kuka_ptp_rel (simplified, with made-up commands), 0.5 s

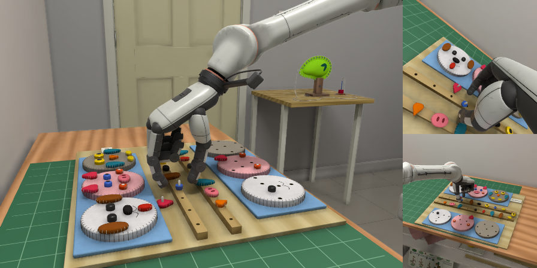R joints 16 26 88 8 37 -37, 753 -137 52, 0 0 -100, 100 -1 0, 23, tips 21 36 176, 22 98 178, 9 62 105, -14 57 94, -30 56 84. Torso joints 270. Base. Camera 909 497 321, -30 -92 -26, -95 31 1

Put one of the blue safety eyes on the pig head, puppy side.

PTP_REL {A1 -3.92, A2 -1.53, A3 2.77, A4 -16.09, A5 -5.53, A6 13.98}
GRIP(22.9)
